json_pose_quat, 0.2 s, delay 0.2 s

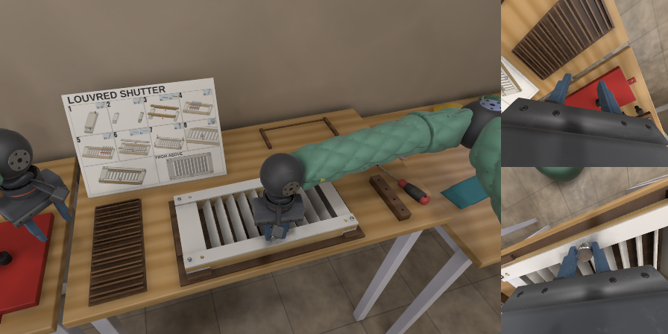R 546 3 71, 0 0 -100, 16 99 0, 28. L 649 482 161, 0 0 -100, -66 75 0, 50. Base. Camera 139 193 736, 68 -21 -70, -29 -96 1
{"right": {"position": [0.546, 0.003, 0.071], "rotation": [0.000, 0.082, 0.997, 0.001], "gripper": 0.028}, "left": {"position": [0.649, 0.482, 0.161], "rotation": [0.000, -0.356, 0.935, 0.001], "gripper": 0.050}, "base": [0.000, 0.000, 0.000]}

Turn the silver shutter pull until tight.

{"right": {"position": [0.547, 0.002, 0.070], "rotation": [0.000, 0.504, 0.864, 0.000], "gripper": 0.000}}
